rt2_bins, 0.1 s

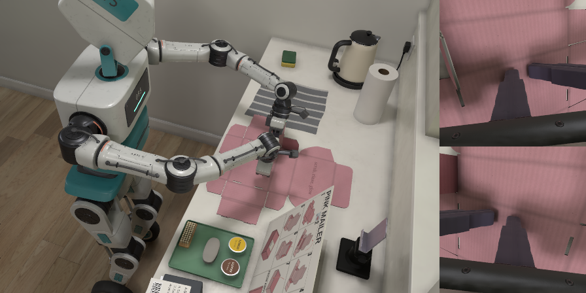R 588 55 16, 4 43 -90, -9 -90 -43, 0. L 594 105 22, -4 -42 -91, -8 -90 42, 0. Base. Camera 586 -985 1179, -12 68 -72, 98 21 4

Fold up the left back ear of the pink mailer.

0 129 120 140 128 127 130 255 128 127 122 128 128 128 255 128 128 128
